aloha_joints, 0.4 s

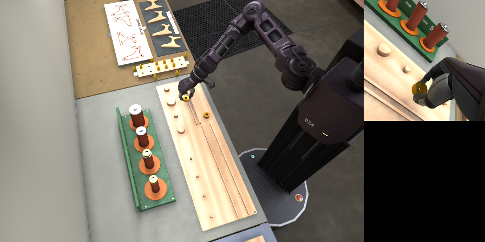R joints 79 117 -112 116 48 -29 50, 271 -502 74, 0 1 -100, 91 -41 -1, 13, tips 13 20 105, 13 56 106, 5 37 54, -8 34 49, -18 34 44. Torso joints 694. Base. Camera 761 17 1028, -35 -39 -85, -75 66 1
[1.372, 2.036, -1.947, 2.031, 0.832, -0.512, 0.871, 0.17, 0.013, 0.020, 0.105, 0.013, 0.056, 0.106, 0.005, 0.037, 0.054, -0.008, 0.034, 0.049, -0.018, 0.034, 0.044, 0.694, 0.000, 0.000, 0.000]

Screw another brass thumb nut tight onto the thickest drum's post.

[1.312, 1.822, -1.678, 1.825, 1.116, -0.652, 0.697, 0.00, 0.014, 0.036, 0.101, 0.015, 0.041, 0.101, 0.005, 0.038, 0.053, -0.008, 0.035, 0.048, -0.018, 0.035, 0.043, 0.694, 0.000, 0.000, 0.000]
